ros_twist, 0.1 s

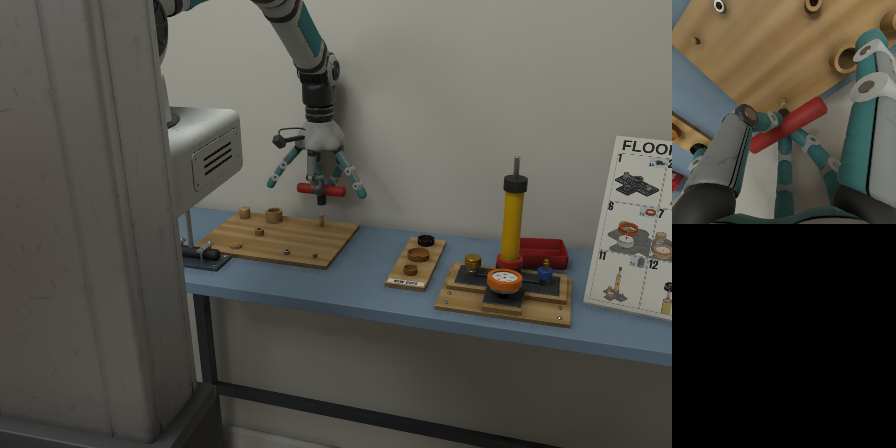R 750 -27 862, 0 0 -100, 99 -11 0, 17, tips 0 -16 145, 104 -34 136, 7 14 146, -9 14 145, -105 -34 136. Base. Camera -592 -443 1356, 89 26 -38, 27 -96 -2

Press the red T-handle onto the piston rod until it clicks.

twist: {linear: {x: -0.064, y: -0.136, z: 0.199}, angular: {x: 0.00, y: 0.00, z: 0.00}}
gripper: {position: 0.002}
thumb: {thumb_x: 0.000, thumb_y: 0.000, thumb_z: 0.000}
index: {index_x: -0.018, index_y: 0.006, index_z: 0.015}
middle: {middle_x: 0.000, middle_y: 0.000, middle_z: 0.000}
ring: {ring_x: 0.000, ring_y: 0.000, ring_z: 0.000}
little: {little_x: 0.018, little_y: 0.006, little_z: 0.005}
cmd_vel: {linear: {x: 0.000, y: 0.000}, angular: {z: 0.00}}
